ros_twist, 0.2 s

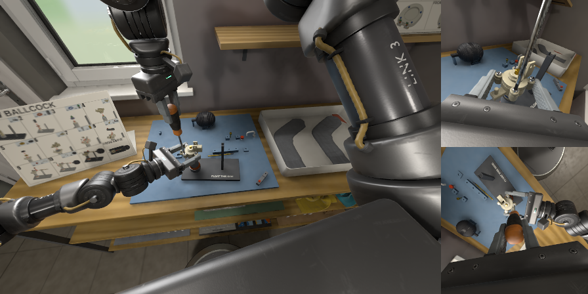R 476 15 1149, -1 -1 -100, -75 66 0, 28. L 488 -9 966, 46 -86 -22, -88 -47 0, 72. Base. Head -16 50. Camera 124 -21 1398, 62 -18 -76, -28 -96 0

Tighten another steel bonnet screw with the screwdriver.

right_twist: {linear: {x: 0.000, y: 0.000, z: 0.000}, angular: {x: 0.00, y: 0.00, z: -0.11}}
right_gripper: {position: 0.000}
left_twist: {linear: {x: 0.000, y: 0.000, z: 0.000}, angular: {x: 0.00, y: 0.00, z: 0.00}}
left_gripper: {position: 0.062}
cmd_vel: {linear: {x: 0.000, y: 0.000}, angular: {z: 0.00}}
head: {pan: 0.00, tilt: 0.00}
